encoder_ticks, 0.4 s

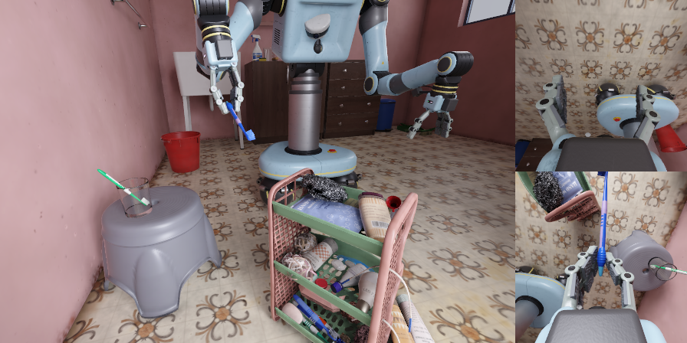R joints 39 37 93 43 -102 -8, 570 -433 544, 18 9 -98, 20 -98 -6, 10. L joints 31 0 92 0 -115 0, 481 241 411, -18 0 -98, 0 -100 0, 104. Torso joints 115. Camera 1143 -490 599, -92 19 -35, 22 98 -3
2493,2468,3109,2536,884,1960,10,2406,2049,3096,2051,737,2049,104,115

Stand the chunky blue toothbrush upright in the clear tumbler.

2441,2601,3120,2468,867,1596,0,2406,2049,3096,2050,737,2048,104,115
